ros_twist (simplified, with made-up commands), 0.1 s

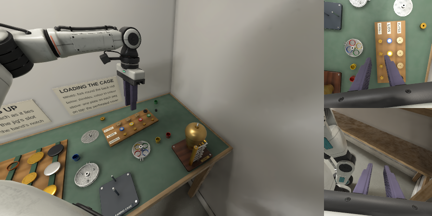R 244 -161 702, 13 88 -46, 99 -14 0, 30. L 478 308 1042, -17 8 -98, 43 90 0, 35. Base. Camera 150 31 1360, 72 28 -64, 36 -93 0

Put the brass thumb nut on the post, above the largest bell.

right_twist: {linear: {x: 0.000, y: 0.000, z: 0.000}, angular: {x: 0.00, y: 0.00, z: 0.00}}
right_gripper: {position: 0.030}
left_twist: {linear: {x: -0.002, y: 0.287, z: -0.023}, angular: {x: 0.13, y: 0.14, z: -1.27}}
left_gripper: {position: 0.035}
cmd_vel: {linear: {x: 0.000, y: 0.000}, angular: {z: 0.00}}
